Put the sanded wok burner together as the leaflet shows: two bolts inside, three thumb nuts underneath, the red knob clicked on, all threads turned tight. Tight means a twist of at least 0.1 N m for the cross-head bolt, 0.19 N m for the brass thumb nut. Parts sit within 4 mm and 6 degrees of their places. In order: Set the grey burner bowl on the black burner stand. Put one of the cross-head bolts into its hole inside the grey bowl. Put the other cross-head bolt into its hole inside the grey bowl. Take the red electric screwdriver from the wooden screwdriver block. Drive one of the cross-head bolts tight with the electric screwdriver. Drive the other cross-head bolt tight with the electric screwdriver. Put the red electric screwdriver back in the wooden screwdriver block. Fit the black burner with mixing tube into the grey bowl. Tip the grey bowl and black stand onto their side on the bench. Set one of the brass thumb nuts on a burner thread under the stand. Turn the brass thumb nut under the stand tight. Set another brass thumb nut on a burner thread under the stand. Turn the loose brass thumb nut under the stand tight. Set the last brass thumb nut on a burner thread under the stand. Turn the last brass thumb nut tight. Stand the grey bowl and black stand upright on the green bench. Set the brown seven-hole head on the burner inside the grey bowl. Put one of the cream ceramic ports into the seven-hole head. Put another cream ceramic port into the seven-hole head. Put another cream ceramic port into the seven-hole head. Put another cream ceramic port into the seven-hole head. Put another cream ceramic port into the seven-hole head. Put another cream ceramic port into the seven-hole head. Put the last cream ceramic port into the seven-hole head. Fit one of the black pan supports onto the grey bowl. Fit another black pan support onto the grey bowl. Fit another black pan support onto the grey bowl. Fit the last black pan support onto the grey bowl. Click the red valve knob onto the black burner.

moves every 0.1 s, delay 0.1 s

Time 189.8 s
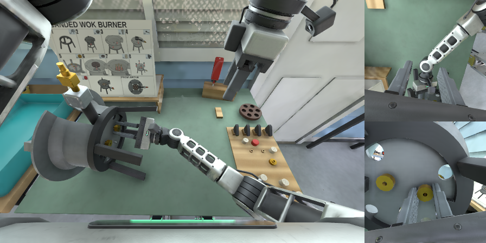C552 R442589313402481508515461591025e551597263 L529546310487599503478500402044e465498301 E500552

R500500501444490505500e510495513
R500500501445490505500
R500500501445489505500
R500500501444489505500e505496508
R500500501444489505500e502498503
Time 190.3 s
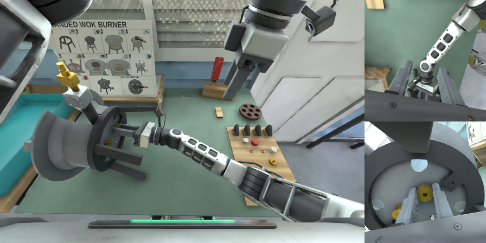C552 R442589313402481509496558581025e556594269 L529546310487599503478500402044e465498301 E500552

R500500501444489505500e500499501
R500500502445489505500e500500500
R500500502445489505500e500500500
R500500502444490505500e499500499
R500500502444490504500e500500500
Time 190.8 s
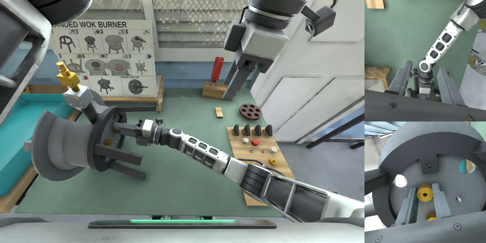C552 R442589313402481508480597490025e556594270 L529546310487599503478500402044e465498301 E500552

R500500502445490504500e500500500
R500500502445490505500e500500500
R500501502444490505500e499500500
R500501502452491504510
R500501501490498501507
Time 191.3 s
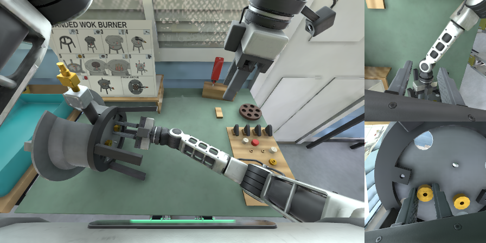C552 R442589313402481508485539409025e556594270 L529546310487599503478500402044e465498301 E500552

R500500501531506497500
R499500499551510496500
R500499499555511495500
R500501500556511495500
R500500500556511495500
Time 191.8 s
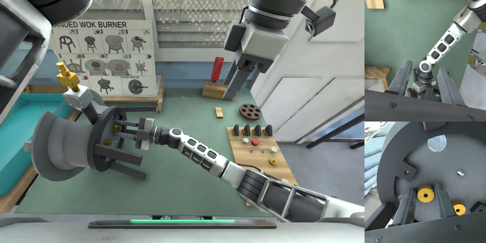C552 R442589314402481509480574436032e553596265 L529546310487599503478500402044e465498301 E500552

R500500500555511495500e491503490
R500499500555511495500
R500500500556510495500e493502493
R499500499556510495500e497501497
R500500500556511495500e500500500
